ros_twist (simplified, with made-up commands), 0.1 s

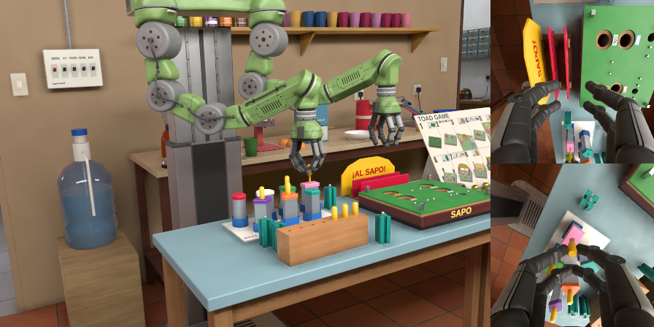R 380 147 950, 0 0 -100, 84 54 0, 9, tips 18 -12 146, 18 13 146, -18 6 144, -18 -6 144. L 384 458 1000, 0 0 -100, 100 -5 0, 37, tips 18 27 147, 18 -26 147, -18 -26 146, -18 27 147. Base. Camera 1460 -588 1236, -88 43 -20, 45 89 -5

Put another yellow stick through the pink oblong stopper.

right_twist: {linear: {x: -0.008, y: 0.007, z: -0.091}, angular: {x: 0.00, y: 0.00, z: 0.00}}
right_gripper: {position: 0.000}
right_thumb: {thumb_x: 0.000, thumb_y: 0.000, thumb_z: 0.000}
right_index: {index_x: 0.000, index_y: 0.000, index_z: 0.000}
right_middle: {middle_x: 0.000, middle_y: 0.000, middle_z: 0.000}
right_ring: {ring_x: 0.000, ring_y: 0.000, ring_z: 0.000}
left_twist: {linear: {x: 0.000, y: 0.000, z: 0.000}, angular: {x: 0.00, y: 0.00, z: 0.00}}
left_gripper: {position: 0.037}
left_thumb: {thumb_x: 0.000, thumb_y: 0.000, thumb_z: 0.000}
left_index: {index_x: 0.000, index_y: 0.000, index_z: 0.000}
left_middle: {middle_x: 0.000, middle_y: 0.000, middle_z: 0.000}
left_ring: {ring_x: 0.000, ring_y: 0.000, ring_z: 0.000}
cmd_vel: {linear: {x: 0.000, y: 0.000}, angular: {z: 0.00}}
